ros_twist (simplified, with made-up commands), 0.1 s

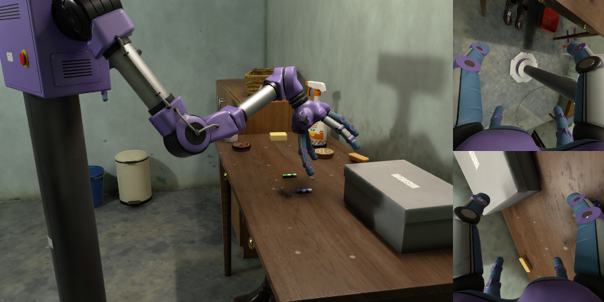R 646 -551 129, 29 -50 -81, 30 85 -42, 195, tips 0 -110 179, 110 0 179, 0 110 179, -109 0 179. L 414 336 276, -8 -49 -87, 39 -82 43, 195, tips 0 110 179, 110 0 179, 0 -110 179, -110 0 179. Camera -421 -1214 516, 65 70 -30, 73 -68 -2

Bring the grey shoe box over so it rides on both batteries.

right_twist: {linear: {x: -0.005, y: -0.070, z: 0.034}, angular: {x: 0.04, y: 0.16, z: -0.23}}
right_gripper: {position: 0.195}
right_thumb: {thumb_x: 0.000, thumb_y: 0.000, thumb_z: 0.000}
right_index: {index_x: 0.000, index_y: 0.000, index_z: 0.000}
right_middle: {middle_x: 0.000, middle_y: 0.000, middle_z: 0.000}
right_ring: {ring_x: 0.000, ring_y: 0.000, ring_z: 0.000}
left_twist: {linear: {x: 0.009, y: -0.045, z: -0.025}, angular: {x: -0.15, y: 0.07, z: 0.16}}
left_gripper: {position: 0.195}
left_thumb: {thumb_x: 0.000, thumb_y: 0.000, thumb_z: 0.000}
left_index: {index_x: 0.000, index_y: 0.000, index_z: 0.000}
left_middle: {middle_x: 0.000, middle_y: 0.000, middle_z: 0.000}
left_ring: {ring_x: 0.000, ring_y: 0.000, ring_z: 0.000}
